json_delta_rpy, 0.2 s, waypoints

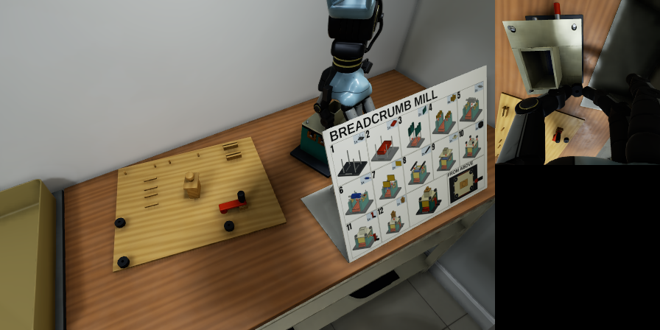R 634 -117 147, -5 -1 -100, -98 -21 5, 17, tips 0 -22 175, 30 95 177, 0 19 177, -30 95 176. Base. Camera 220 311 653, 62 -25 -74, -45 -89 -8

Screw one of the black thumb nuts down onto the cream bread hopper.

{"arm": {"position": {"x": -0.7, "y": 0.2, "z": -0.1}, "rotation": {"roll": -0.1, "pitch": 0.0, "yaw": -6.5}, "grip": 0.02, "thumb": {"thumb_x": 0.0, "thumb_y": 23.5, "thumb_z": -9.9}, "index": {"index_x": 0.0, "index_y": -0.1, "index_z": 0.1}, "middle": {"middle_x": 0.0, "middle_y": -33.0, "middle_z": -16.0}, "ring": {"ring_x": 0.0, "ring_y": 0.1, "ring_z": -0.1}}}
